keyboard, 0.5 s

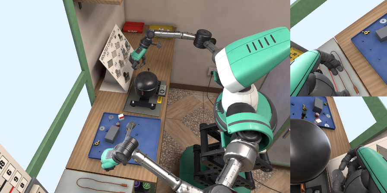R -38 891 1090, 0 100 -1, -74 0 -68, 13, tips 18 27 106, 18 66 107, 6 45 64, -10 42 57, -22 41 52. L -111 846 424, 22 97 9, 95 -20 -23, 40, tips 15 -19 124, 24 -74 125, 7 -74 125, -10 -40 66, -21 -39 60. Base. Camera 1848, 0 73 69, 100 0 0

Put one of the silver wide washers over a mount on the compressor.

R> a4 f87 w28 q3 x13 L> x1
